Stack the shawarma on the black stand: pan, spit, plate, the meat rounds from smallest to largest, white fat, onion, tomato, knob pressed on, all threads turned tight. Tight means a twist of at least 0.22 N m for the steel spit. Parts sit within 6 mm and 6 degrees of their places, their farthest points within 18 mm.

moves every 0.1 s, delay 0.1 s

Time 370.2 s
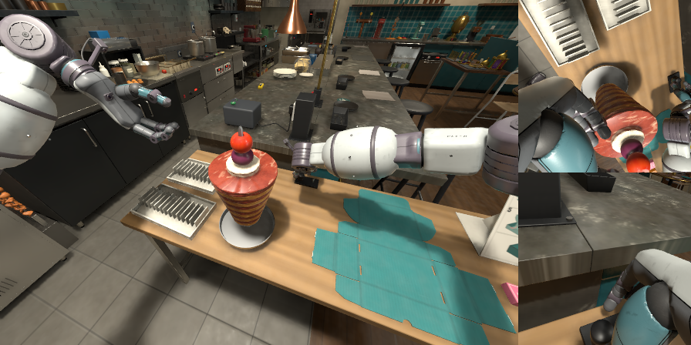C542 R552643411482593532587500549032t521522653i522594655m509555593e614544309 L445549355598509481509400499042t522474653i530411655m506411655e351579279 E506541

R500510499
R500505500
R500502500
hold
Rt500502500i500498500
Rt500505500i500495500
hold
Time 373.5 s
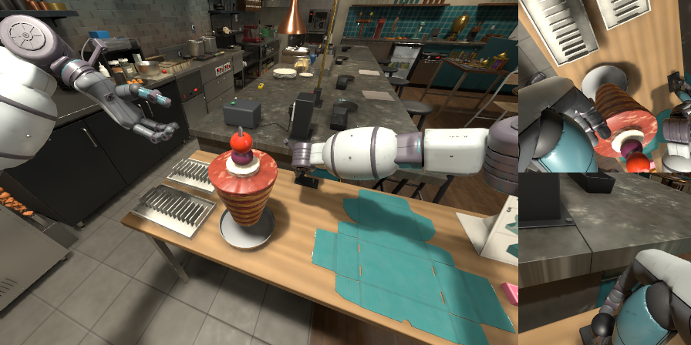C542 R552639411481593533587500549014t521532653i525579654m509555579e615542308 L445549355598508481508400499042t522474653i530411655m506411655e351579279 E506541

R490459482500493500500e516473489
R483459473499488500500t506529491i503474491m500501500e519475486
R480459469499485500500e521474483
R479457470500484500500e519474483
R479458471500483500500e517474483
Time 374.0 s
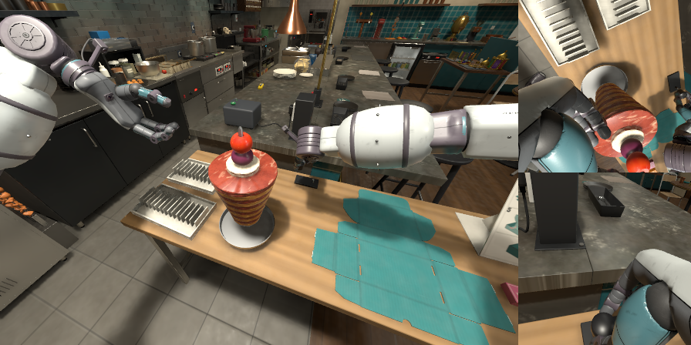C542 R544617398476593529575499566014t522533653i524579654m509556579e624528302 L445549355598508481508400499042t522474653i530411655m506411655e351579279 E506541

R479458472499482501500e517474482
R480454475499482501500e517473480
R482454476499482500500e515477481
R481451479500482500500e513474481
R481452480499482501500e511476482
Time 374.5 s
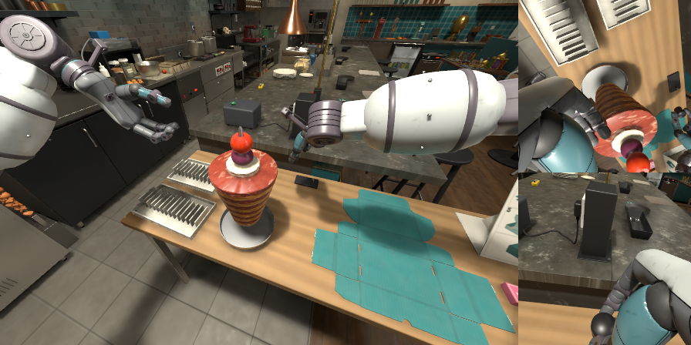C542 R534596385469593521554499584014t522533653i524579654m509556579e631517294 L445549355598508481508400499042t522474653i530411655m506411655e351579279 E506541

R481450483499481501500e509478483
R481450484499481500500e508479484
R480451484500481500500e504478486
R479450484500482501500e503479487
R477451484499481501500e500480490
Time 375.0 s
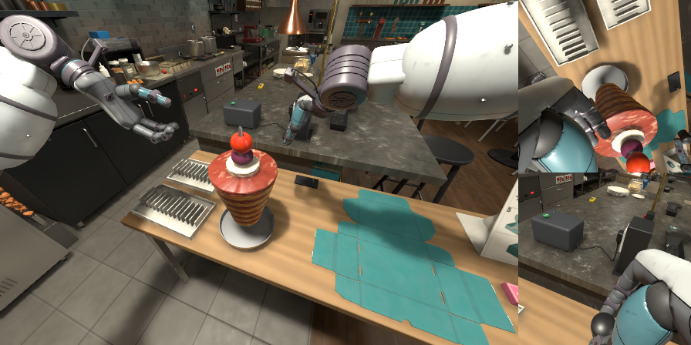C542 R523569375464593508520499598014t522533653i524579654m509556579e635503284 L445549355598508481508400499042t522474653i530411655m506411655e351579279 E506541

R476452484499481501500e499484493
R473454482500481501500e498486495
R471458480500480501500e494488499
R467464476499480500500
R464468474499481501500
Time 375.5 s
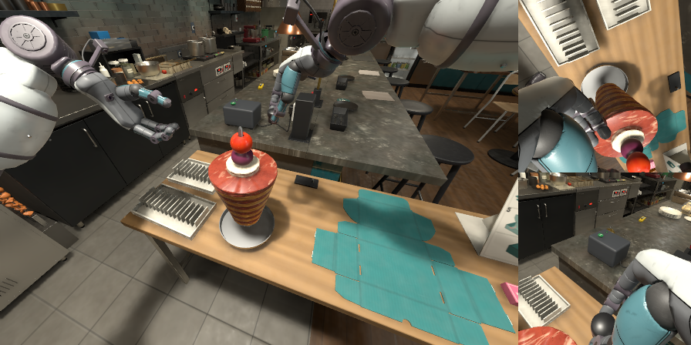C542 R510548365463593496489500599014t522533653i524579654m509556579e634497282 L445549355598508481508400499042t522474653i530411655m506411655e351579279 E506541

R462478470500481501500
R462487468500482501500e489496509
R469495473499487501500
R477500480499491500500
R488503489
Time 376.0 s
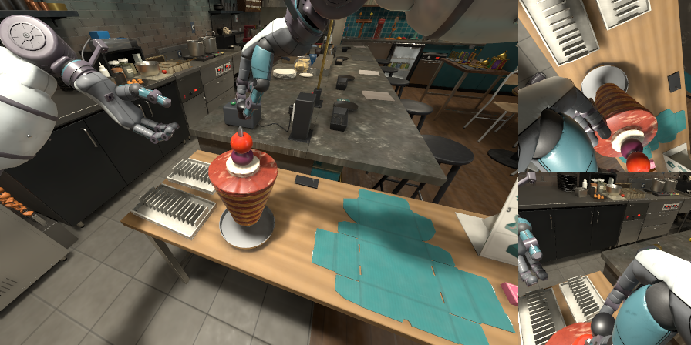C542 R492540349466593486460500592014t522533653i524579654m509556579e627494287 L445549355598508481508400499042t522474653i530411655m506411655e351579279 E506541

hold
R500500500
R500499500500500501500
hold
R500501501499500500500t506529491
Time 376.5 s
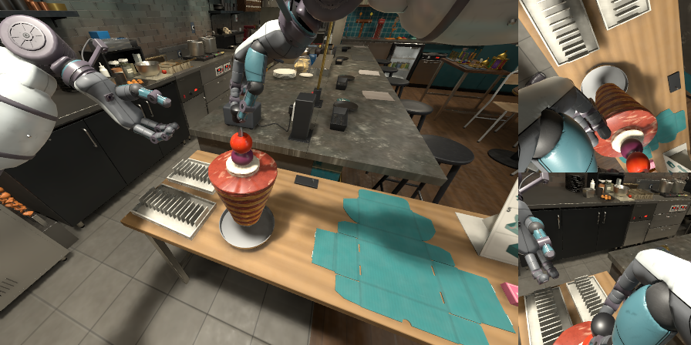C542 R490540348466593485459500591014t522533653i524579654m509556579e627494288 L445549355598508481508400499042t522474653i530411655m506411655e351579279 E506541

R500503502497500498500
R500505502494500496500
R499506502493500496500
R499507502493500496500
R500508501
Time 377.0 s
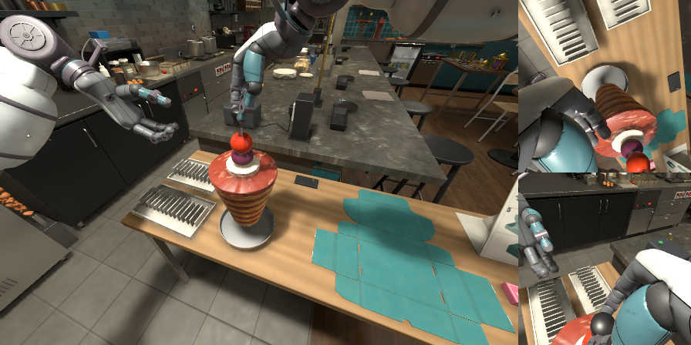C542 R490542348470593477460509591015t524533653i524579654m509556579e624494290 L445549355598508481508400499042t522474653i530411655m506411655e351579279 E506541

R500508501498500498500
R501508500
R500507500
R500508500e501499499
R500507500
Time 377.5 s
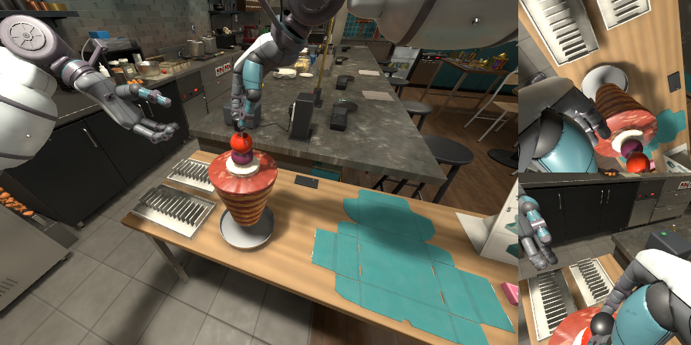C542 R490546349472593475460513591015t524533653i524579654m509556579e622495292 L445549355598508481508400499042t522474653i530411655m506411655e351579279 E506541

hold
R500502500
hold
hold
R499501500t502522494i503481494
Rt501508498i501493498
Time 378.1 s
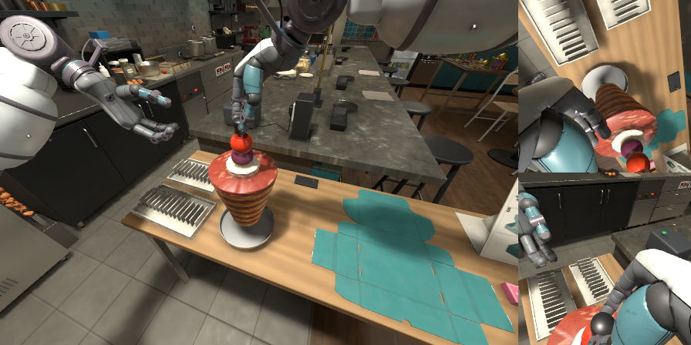C542 R491548349472593475460513591015t524533653i524579654m509556579e623495292 L445549355598508481508400499042t522474653i530411655m506411655e351579279 E506541

Rt500499500i500501500
hold
hold
Rt501500500i500501500
Rt501498500i500503500
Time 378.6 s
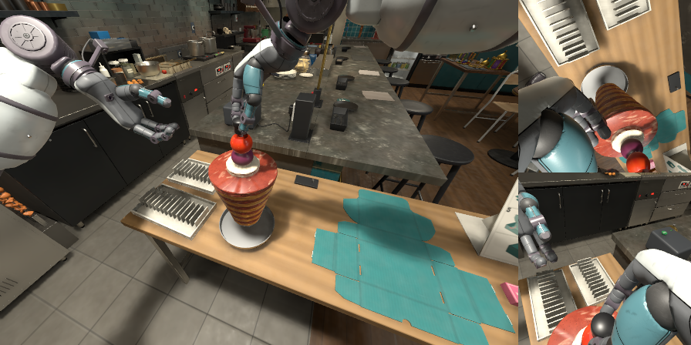C542 R490548348472593475460513591018t523530653i524581654m509556579e623495292 L445549355598508481508400499042t522474653i530411655m506411655e351579279 E506541

Rt500494500i499508500m500499504
Rt498492500i498509500m500500507
Rt498496500m500500507
Rm500500507
Rt499501500m500499506
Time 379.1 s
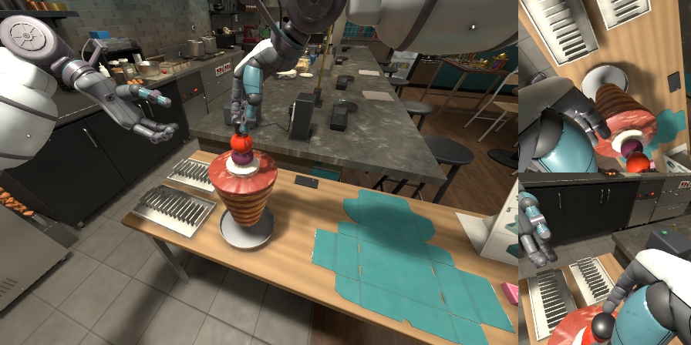C542 R490548348472593475460513591029t522523653i522591655m509556586e623495292 L445549355598508481508400499042t522474653i530411655m506411655e351579279 E506541

Rm500499505
hold
hold
hold
R500498500m499500501
R500490500
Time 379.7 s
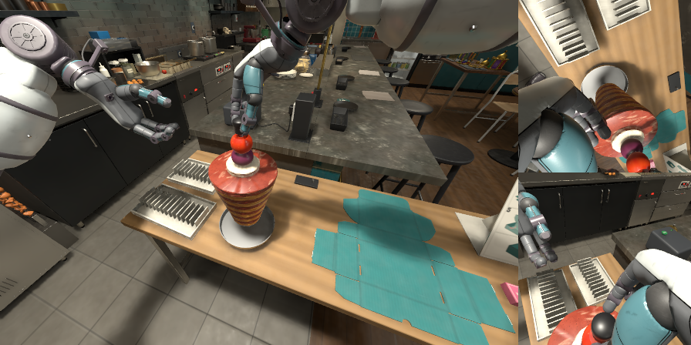C542 R490548349472593475460513591028t522524653i522591655m509554592e623495292 L445549355598508481508400499042t522474653i530411655m506411655e351579279 E506541

R499481501m500500501
R496481507
R493487514
R491496517
R492501516e489500508
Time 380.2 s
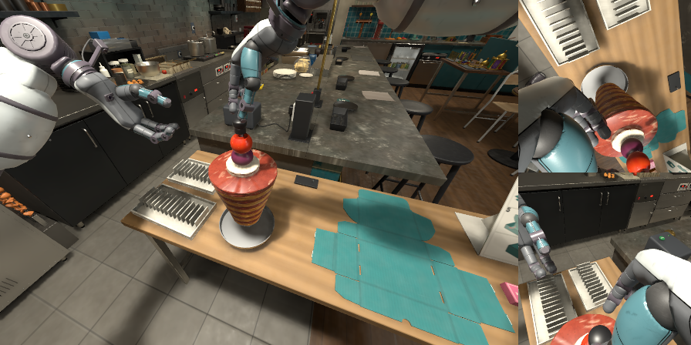C541 R489541352472593475460513591028t522524653i522591655m509554593e620493293 L445549355598509481509400499042t522474653i530411655m506411655e351579280 E506541

R496505510e493500505
R499507503e499502502
R500509499e501503501
R500512499e502504501
R499515500t498501500e502504501
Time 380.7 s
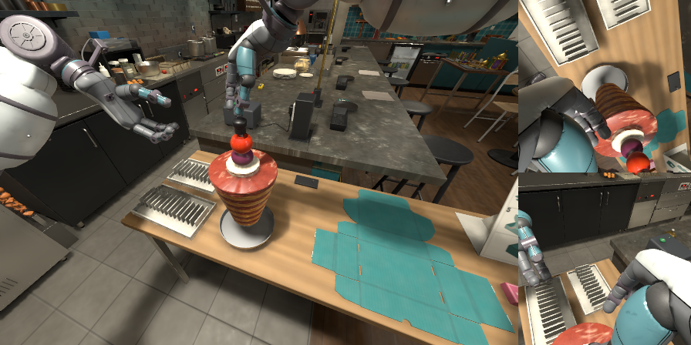C541 R487542356472593474460513591029t524524653i522591655m509554593e617494296 L445549355598509481509400499042t522474653i530411655m506411655e351579280 E506541

R499516501t497502500
R499516501t495504500
Rt494505500
Rt493506500
Rt493507500
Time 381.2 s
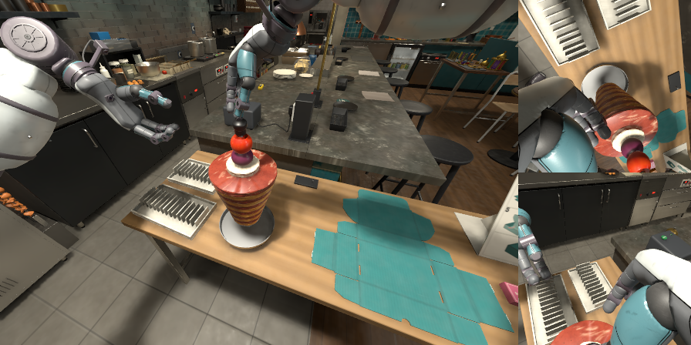C541 R487543356473592472459515590031t525521653i522591655m509554593e616494297 L445549355598509481509400499042t522474653i530411655m506411655e351579280 E506541

R499514500503500501500t492508499
R499507500t492509499
R499500500t492509499
R502496496t492509499
R505495491
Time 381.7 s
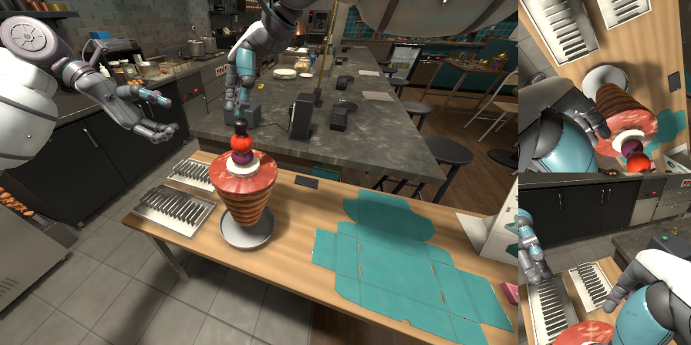C541 R487542355473592473459515590027t519526653i522591655m509554593e617494296 L445549355598508481508400499042t522474653i530411655m506411655e351579279 E506541

R508497485t498504499
R509501483t503497500e513497488
R507508487t505495501
R503514493t505498501i500499500
R500515499t503501500
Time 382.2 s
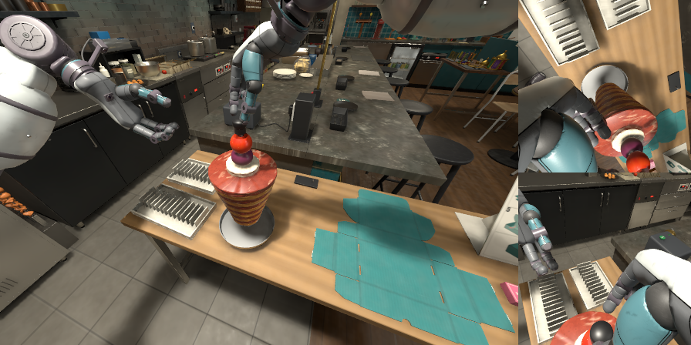C541 R490543349472593475459512591025t519527653i522591655m509554593e622493292 L445548355598509481508400499042t522474653i530411655m506411655e351579280 E506541

R500512501t501504500i500497500m500500497
R500506501m499500500
Rt500504500i500495500m500500501
R500500499t500499500
R500501500i501495500
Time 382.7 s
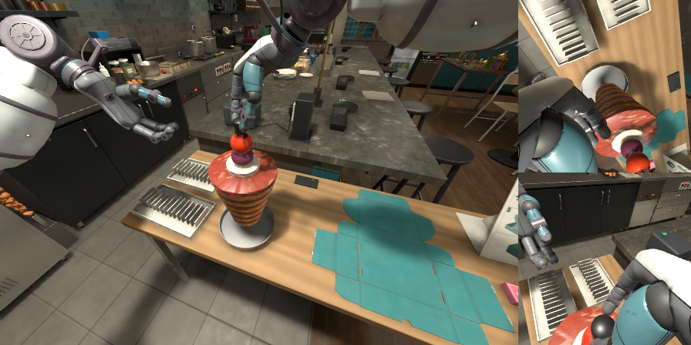C542 R490547348472593475459512590020t521530653i522587655m509554593e623495292 L445549355598508481508400499042t522474653i530411655m506411655e351579279 E506541

Ri500495500
Ri500495500
Ri500495500
Ri500495500
R500499500t500503499i500498499m500500499
R500498500t501504500i501497499m500500497
R500497499t501505500i501496499m500499496
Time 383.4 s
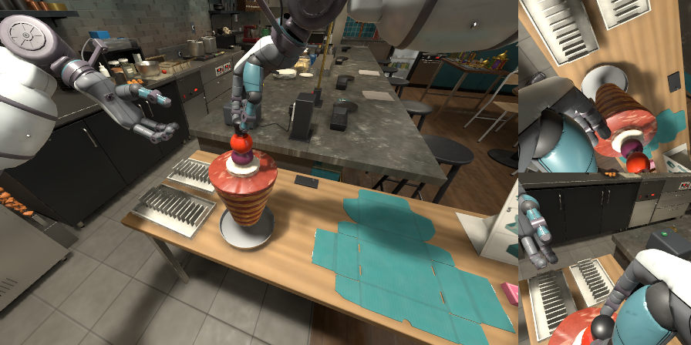C542 R490547349472593475459512591018t521529653i523581655m509554593e623495292 L445549355598508481508400499042t522474653i530411655m506411655e351579279 E506541

Rm500500496
R500497500t500504499m500500496
R500497500i500495499
Rm500500498
hold
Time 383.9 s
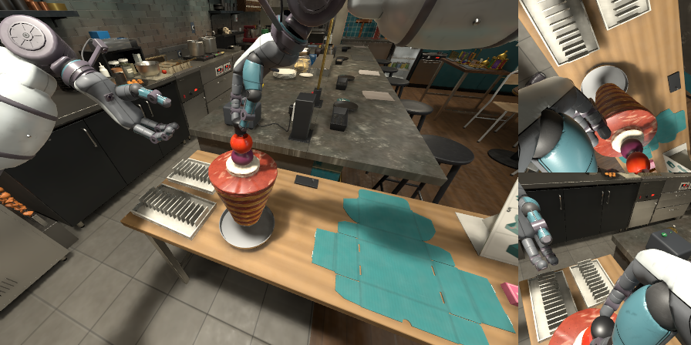C542 R490546348472593475459512590016t521531653i523580655m509554587e623495292 L445549355598508481508400499042t522474653i530411655m506411655e351579279 E506541

hold
Rt500502500i500498500
Rt500501500i500501500
Rt500499500
hold
Rt500498500i500501500
hold
Rt500495500i499505500m500500501
Rt500492500i498510500m500500503
Rt501490500i499512499m500499504
Rt501489500i499512499m500499504
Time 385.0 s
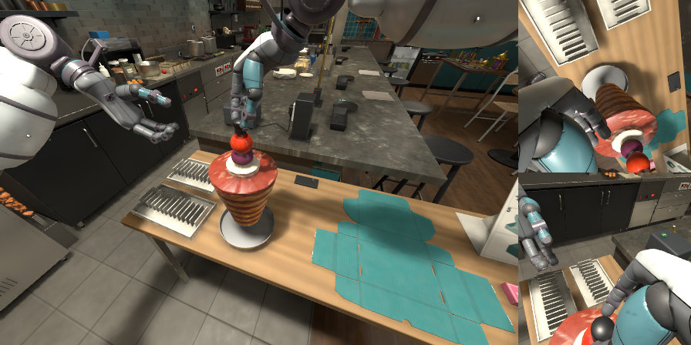C542 R490546348472593475459512591028t521523653i522589655m509554588e623495292 L445549355598508481508400499042t522474653i530411655m506411655e351579279 E506541

Rt501489500i500511500m500501504
Ri500508500
Rt500497500
Rt500501500
hold
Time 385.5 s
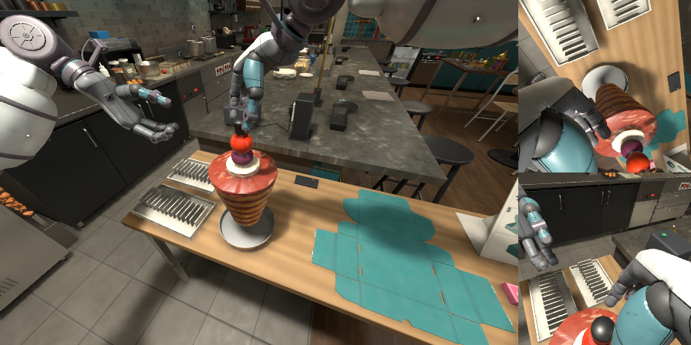C542 R490546348472593475459512590046t522512653i522603654m509555593e623495292 L445549355598508481508400499042t522474653i530411655m506411655e351579279 E506541

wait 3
R503496503
R508489507
R516486514e505499495
R523488520e509501493
R530491527
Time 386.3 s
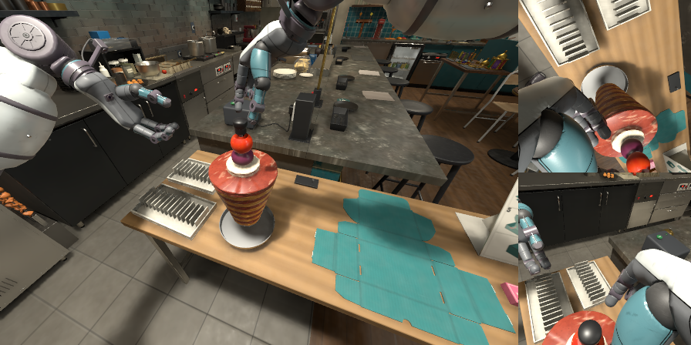C542 R495541353472593475459512591045t522513653i522603654m509555593e624495291 L445549355598508481508400499042t522474653i530411655m506411655e351579279 E506541

R536495533
R539496537
R540497538e508511498
R536496533
R527497524
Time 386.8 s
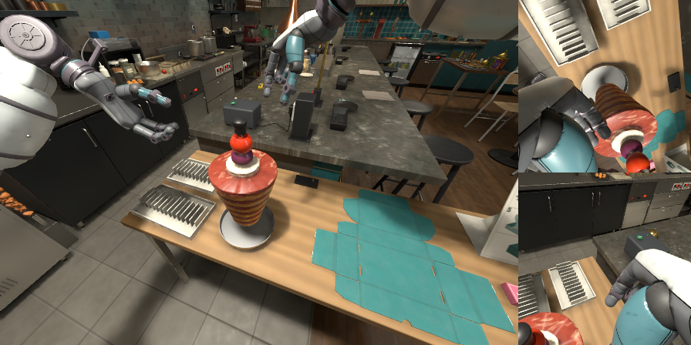C542 R514539370472592474459513590045t522513653i522603654m509555593e629500289 L445549355598509481509400499042t522474653i530411655m506411655e351579279 E506541

R516498514
R506500506
R501500502
hold
hold
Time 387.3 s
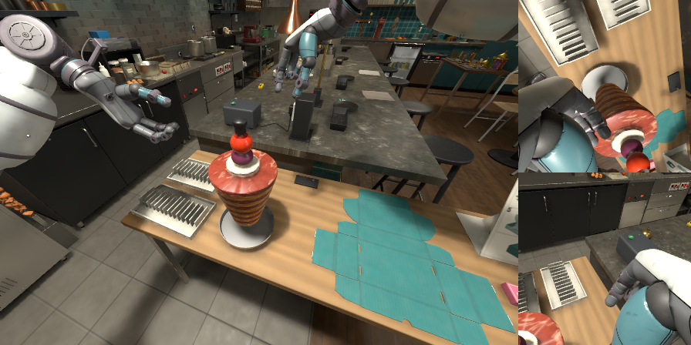C542 R520538375472593475459513590045t522513653i522603654m509555593e630503289 L445549355598508481508400499042t522474653i530411655m506411655e351579279 E506541

hold
hold
hold
hold
hold
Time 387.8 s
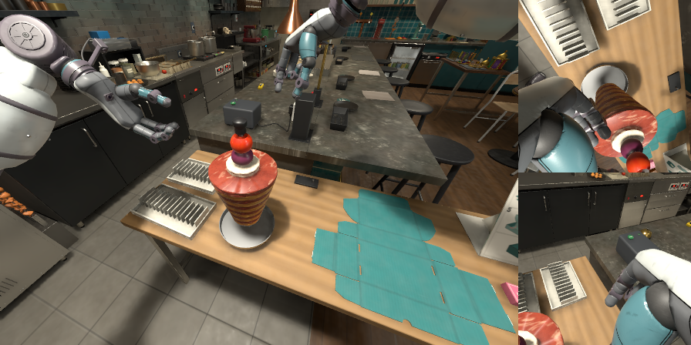C542 R520538375472593475459513590045t522513653i522603654m509555593e630503289 L445549355598508481508400499042t522474653i530411655m506411655e351579279 E506541

hold
hold
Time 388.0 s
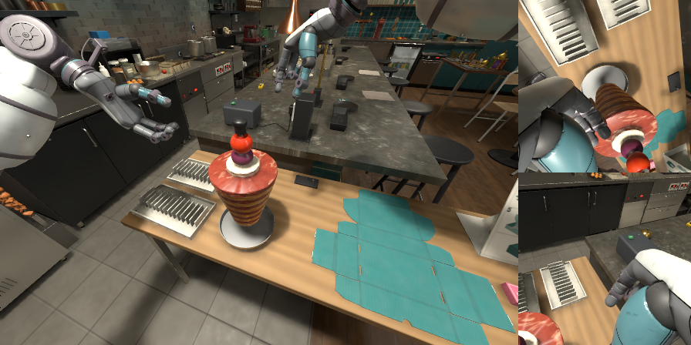C542 R520538375472593475459513590045t522513653i522603654m509555593e630503289 L445549355598508481508400499042t522474653i530411655m506411655e351579279 E506541

hold
hold
hold
hold
hold
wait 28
done
